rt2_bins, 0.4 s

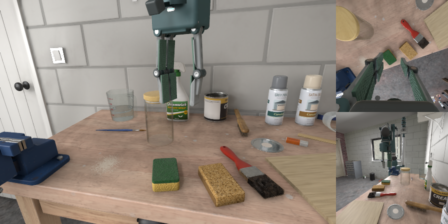R 878 90 219, -1 0 -100, 83 -55 0, 60. Camera 867 -335 316, -5 95 -32, 100 4 -4

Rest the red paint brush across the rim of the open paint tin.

0 161 145 105 127 128 184 162
